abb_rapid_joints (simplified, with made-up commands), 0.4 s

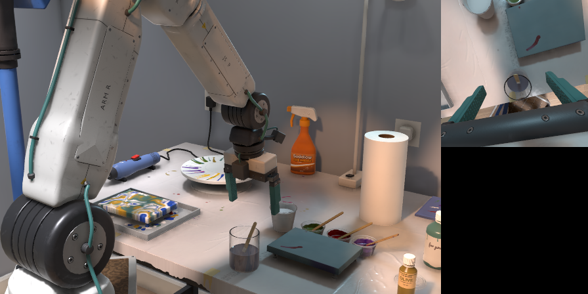R joints -43 17 121 0 33 2, 610 324 149, 11 11 -99, 66 -75 -1, 108. Camera 368 -876 653, 13 95 -29, 99 -14 0
MoveAbsJ [-43.3,16.6,121.2,0.2,33.4,1.5], v10, fine, tool0;
g_MoveTo 108.2;

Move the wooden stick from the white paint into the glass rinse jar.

MoveAbsJ [-43.3,11.2,118.3,0.2,41.8,1.6], v200, fine, tool0;
g_MoveTo 110.0;
